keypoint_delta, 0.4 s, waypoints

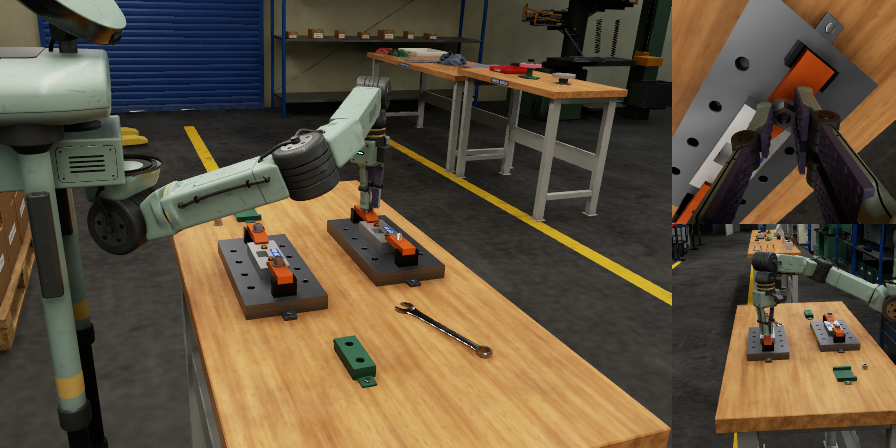R 87 446 1343, 0 100 0, 57 0 82, 16. Base. Camera 540, 1 35 94, 100 -3 0

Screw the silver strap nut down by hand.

R500500500500500529500500471 B500500500
